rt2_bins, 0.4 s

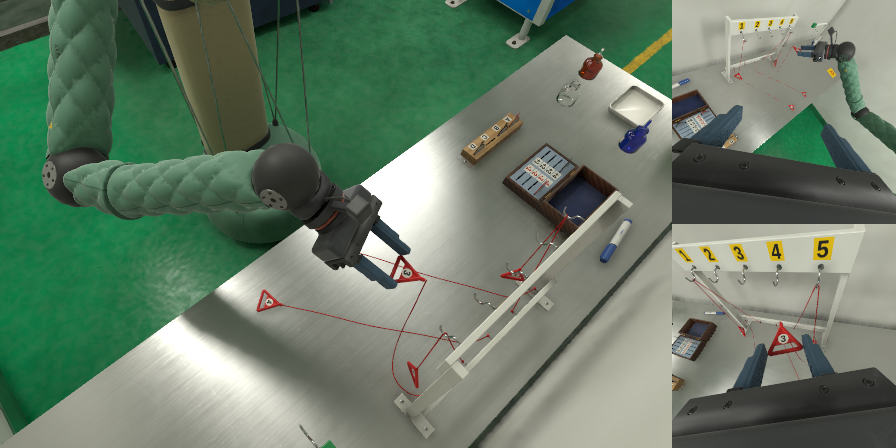R 917 -288 1148, 73 34 -59, 43 -90 0, 49. L 693 188 1377, 34 -70 -63, -75 -61 27, 110. Camera 1066 -553 1767, -36 34 -87, 66 75 3

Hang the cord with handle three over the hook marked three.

0 148 176 163 128 128 120 149 128 129 128 128 128 128 0
